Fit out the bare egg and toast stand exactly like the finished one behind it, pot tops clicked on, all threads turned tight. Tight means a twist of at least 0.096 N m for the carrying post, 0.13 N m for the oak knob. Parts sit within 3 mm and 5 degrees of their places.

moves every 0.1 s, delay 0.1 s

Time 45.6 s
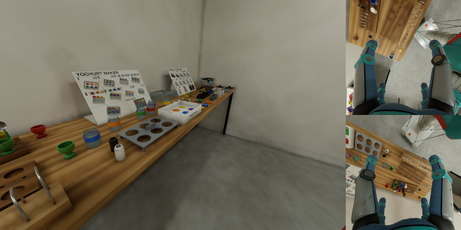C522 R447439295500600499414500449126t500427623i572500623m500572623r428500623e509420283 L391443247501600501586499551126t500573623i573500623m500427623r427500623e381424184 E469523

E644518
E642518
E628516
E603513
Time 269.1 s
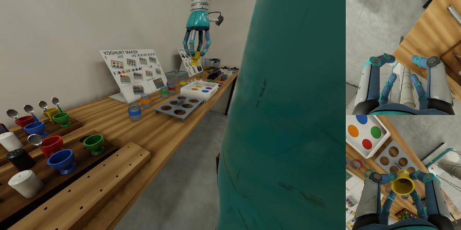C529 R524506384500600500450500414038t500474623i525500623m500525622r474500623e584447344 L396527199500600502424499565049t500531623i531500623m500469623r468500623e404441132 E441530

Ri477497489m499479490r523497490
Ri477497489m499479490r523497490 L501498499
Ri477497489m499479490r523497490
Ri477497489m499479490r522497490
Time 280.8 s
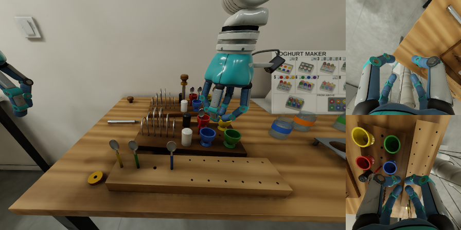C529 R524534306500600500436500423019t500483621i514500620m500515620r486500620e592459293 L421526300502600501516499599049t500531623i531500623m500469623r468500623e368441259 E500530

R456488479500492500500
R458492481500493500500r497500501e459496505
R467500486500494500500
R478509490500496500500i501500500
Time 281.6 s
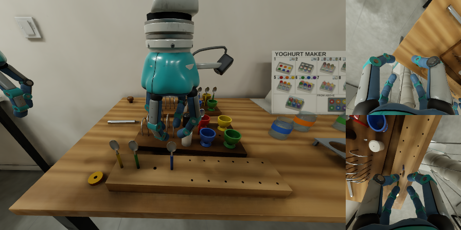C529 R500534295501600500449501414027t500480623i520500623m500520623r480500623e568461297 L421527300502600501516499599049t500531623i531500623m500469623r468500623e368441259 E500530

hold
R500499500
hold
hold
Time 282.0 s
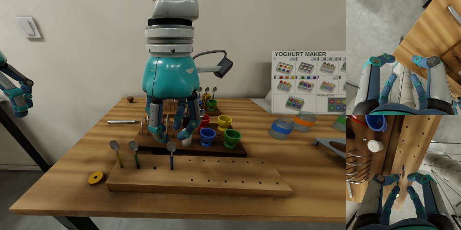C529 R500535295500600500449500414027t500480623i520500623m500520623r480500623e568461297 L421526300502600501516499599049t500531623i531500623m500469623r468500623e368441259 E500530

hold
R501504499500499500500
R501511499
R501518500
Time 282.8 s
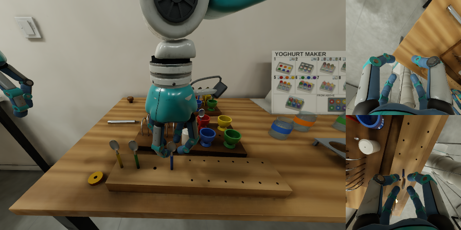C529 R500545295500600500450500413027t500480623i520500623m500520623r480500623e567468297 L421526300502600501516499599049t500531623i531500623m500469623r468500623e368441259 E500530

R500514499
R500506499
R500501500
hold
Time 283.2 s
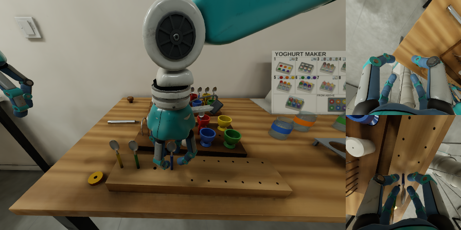C529 R500552295500600500450500414027t500480623i520500623m500520623r480500623e567472297 L421526300502600501516499599049t500531623i531500623m500469623r468500623e368441259 E500530

R500499499t500504500i495500500m500496500r505500500
Rt500505500m500495500
Rt500505500i494500500m500495500r506500500
Rt500505500i494500500m500495500r506500500
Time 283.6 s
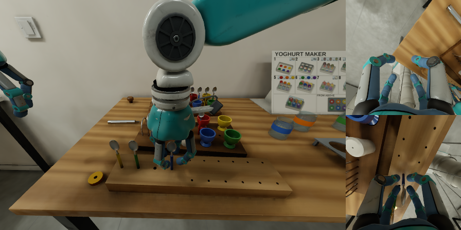C529 R500552295500600500450500414020t500483623i517500623m500517623r483500624e567473297 L421526300502600501516499599049t500531623i531500623m500469623r468500623e368441259 E500530

Rt500505500i494500500m500495500r506500500
Rt500505500i494500500m500495500r506500500
Rt500505500i494500500m500494500r506500500
Rt500505500i494500500m500494500r506500500
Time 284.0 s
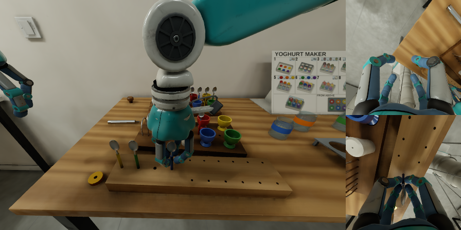C529 R500552295500600500450500414011t500488623i511500624m500512624r489500624e567473297 L421527300502600501516499599049t500531623i531500623m500469623r468500623e368441259 E500530

Rt500505500i493500499m500494499r507500499
Rt500500499i498500499m500494500r502500499
Rt500504497i492500495m500493496r508500495
Rt500508495i487500492m500488493r513500492
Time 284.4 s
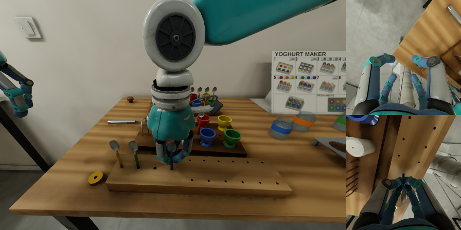C529 R500552295500600500450500414004t500491624i509500625m500508625r491500625e567472297 L421526300502600501516499599049t500531623i531500623m500469623r468500623e368441259 E500530

Rt500512493i482500489m500485489r518500489
Rt500511494i483500490r517500490
Rm500486491
hold
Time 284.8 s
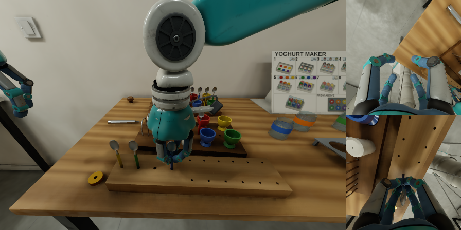C529 R500552295500600500450500414002t500492623i508500624m500507623r493500624e567472297 L421526300502600501516499599049t500531623i531500623m500469623r468500623e368441259 E500530

hold
R500493499
R500486499e500489500
R500480500
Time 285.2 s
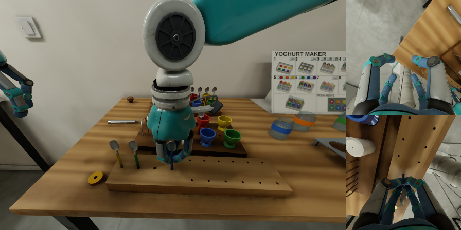C529 R500551295500600500450500414002t500492623i508500624m500507623r493500624e567472297 L421527300502600501516499599049t500531623i531500623m500469623r468500623e368441259 E500530

R500477500
R503476502
R508474507
R517471517500501500500
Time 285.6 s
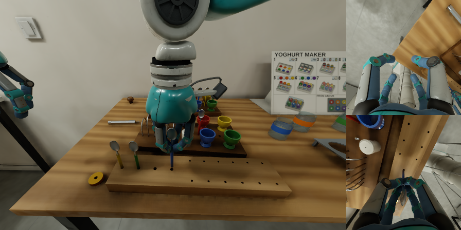C529 R500543295500600500450500414002t500492623i508500624m500507623r493500624e568466297 L421527300502600501516499599049t500531623i531500623m500469623r468500623e368441259 E500530

R525469526500502500500
R530469532500502500500
R532471534500502499500
R533473535500502499500
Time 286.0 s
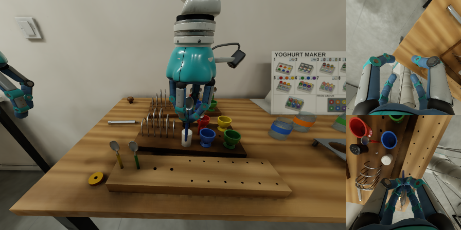C529 R510531305500600500448500415002t500492623i508500624m500507623r493500624e579459296 L421527300502600501516499599049t500531623i531500623m500469623r468500623e368441259 E500530

R533475535500502499500e524487492
R533478534500502500500
R531482532501502500500
R523492525
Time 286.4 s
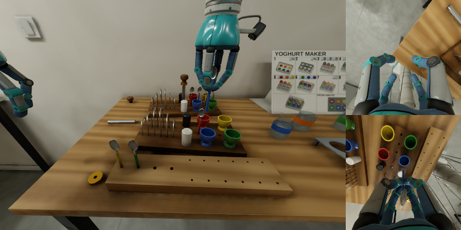C529 R525519321501600500445500416002t500492623i508500624m500507623r493500624e589454292 L421526300502600501516499599049t500531623i531500623m500469623r468500623e368441259 E500530

R516504516500501499500i483499490r516499490
R508516507i483499490r516499490
R502523502i483499490r516499490
R499526499i483499490r516499490
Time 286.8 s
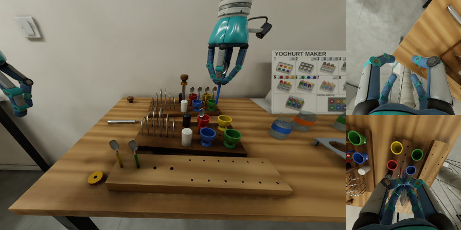C529 R532521329501600500444501417002t500492623i507500624m500507623r493500624e593456292 L421526300502600501516499599049t500531623i531500623m500469623r468500623e368441259 E500530

R499526499i483498490r516498490e499513502
R500526499i483498490r516498490e498511502
R500525499i483498490r516498490
R500526499i483498490r516498490
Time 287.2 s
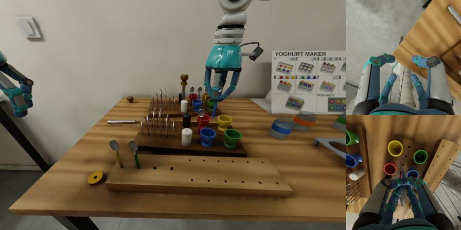C529 R532533329501600500444501417002t500492623i508500624m500507623r493500624e592462293 L421527300502600501516499599049t500531623i531500623m500469623r468500623e368441259 E500530

R500525499i483498490r516498490
R500521499i483498490r516498490
R500515499i483498490r516498490
R500507499i483498490r516498490
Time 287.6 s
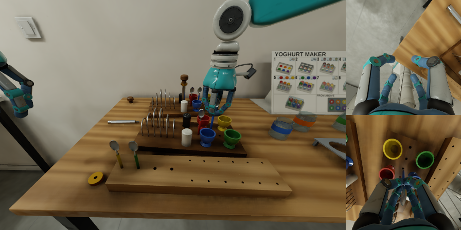C529 R532544328501600500444501417002t500492623i508500624m500507623r493500624e591468294 L421527300502600501516499599049t500531623i531500623m500469623r468500623e368441259 E500530

Ri483498490r516498490
Ri483498490r516498490
Ri483498490r516498490
Ri483498490r516498490
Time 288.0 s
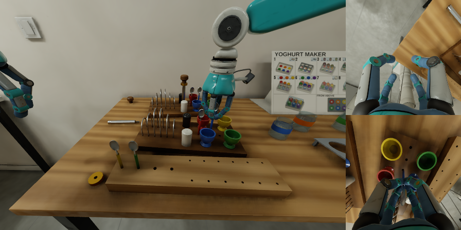C529 R532546328501600500444501417002t500492623i508500624m500507623r493500624e590470294 L421527300502600501516499599049t500531623i531500623m500469623r468500623e368441259 E500530

Ri483498490r516498490
Ri483498490r516498490
Ri483498490r516498490
Ri483498490r516498490
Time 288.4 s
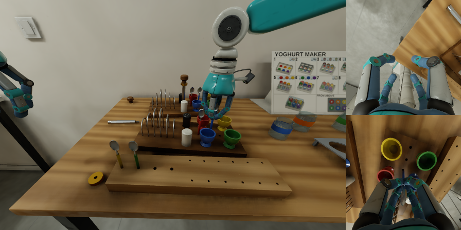C529 R532546328501600500444501417002t500492623i508500624m500507623r493500624e590470294 L421527300502600501516499599049t500531623i531500623m500469623r468500623e368441259 E500530

R500499500500496500500i483498490m500487492r516498490
R500500500500493501500i483498490r516498490
R499500500500492501500i483498489r516498490
R499500500500492500500i483498490r516498490
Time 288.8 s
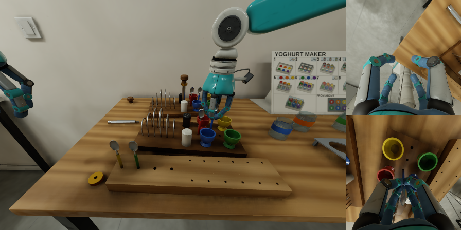C529 R532547329501600500448501414002t500492623i508500624m500507623r493500624e591470294 L421527300502600501516499599049t500531623i531500623m500469623r468500623e368441259 E500530

R499501500i483498490r516498490
R500502499500498500500i483498490r516498490
R500502499i483498490r516498490
R500501499i483498489r516498490
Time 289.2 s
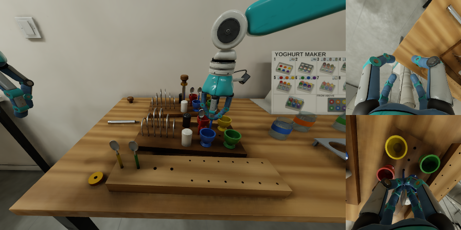C529 R532548329501600500455500411002t500492623i507500624m500507623r493500624e590471294 L421527300502600501516499599049t500531623i531500623m500469623r468500623e368441259 E500530

R500501499i483497489r516497490
R500501499i483497489r516497490
R500502500i483497490r516497490
R500502500i483497490r516497490
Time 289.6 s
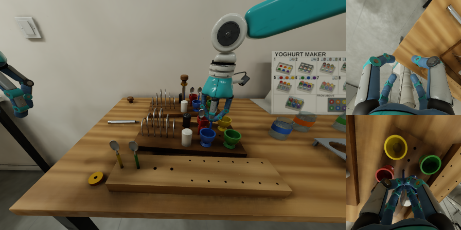C529 R532549329500600500455500411002t500492623i507500623m500507623r493500624e590472294 L421527300502600501516499599049t500531623i531500623m500469623r468500623e368441259 E500530

R500503499i483497490r516497490
R501504499i483497490r516497490
R501504499i483497490r516497490
R500504499i483497489r516497490
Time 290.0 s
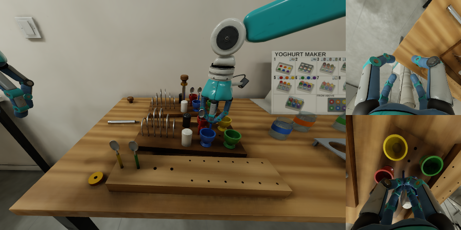C529 R532551329501600500455500411002t500492623i507500624m500507623r493500624e590473294 L421527300502600501516499599049t500531623i531500623m500469623r468500623e368441259 E500530

R500504499i483497489r516497490
R500503499i483497489r516497490
Ri483497490r516497490
Ri483497490r516497490
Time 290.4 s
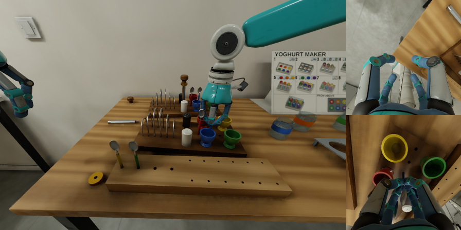C529 R532553329501600500455501411002t500492623i507500623m500507623r493500624e590474294 L421527300502600501516499599049t500531623i531500623m500469623r468500623e368441259 E500530

Ri483497490r516497490
Ri483497490r516497490
Rt500508496i487498493m500490495r513498493
Rt500503499i495499498m500497498r504499498
Rt500499500i501500500m500501500r499500500
Rt500498500i502500500m500502500r498500500
Rt500497500i503500500m500503500r497500500
Rt500496500i504500500m500504500r496500500
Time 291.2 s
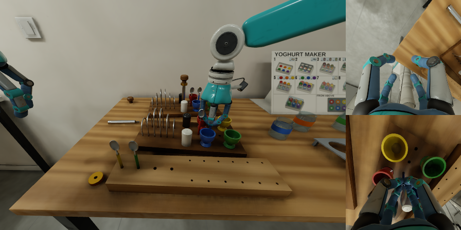C529 R532553329501600500455501411005t500491623i509500624m500509623r491500624e590474294 L421527300502600501516499599049t500531623i531500623m500469623r468500623e368441259 E500530

Rt500490500i510500499m500509500r490500499
Rt500493500
Rt500495500i506500500r493500500
Ri503500500r497500500
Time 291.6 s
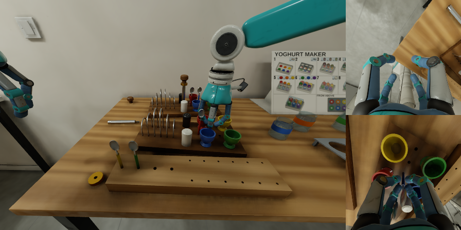C529 R532553329501600500455500411019t500483623i516500623m500515623r484500623e590474294 L421527300502600501516499599049t500531623i531500623m500469623r468500623e368441259 E500530

hold
hold
hold
R500493499
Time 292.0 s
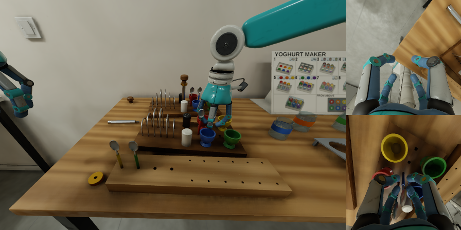C529 R532553329501600500455500411024t500482623i519500623m500518623r481500623e590474294 L421527300502600501516499599049t500531623i531500623m500469623r468500623e368441259 E500530

R500487499e501489500
R500478500
R500471500t500498500i501500500m500502500r498500500
R500467499
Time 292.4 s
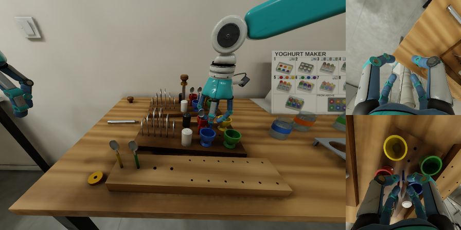C529 R532548329500600500455501411024t500482623i519500623m500518623r481500623e590470294 L421526300502600501516499599049t500531623i531500623m500469623r468500623e368441259 E500530

R499467498500501500500
R492472493499505500500i501500500
R482476488500509500500
R471483480500512500500
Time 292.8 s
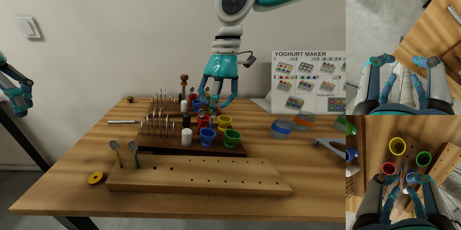C529 R530534327500600500451500413027t500480623i520500623m500520623r480500623e590462294 L421526300502600501516499599049t500531623i531500623m500469623r468500623e368441259 E500530

R463488475500514500500e475491505
R459492472500515500500e470491505
R458494471500515500500
R458497471500515500500
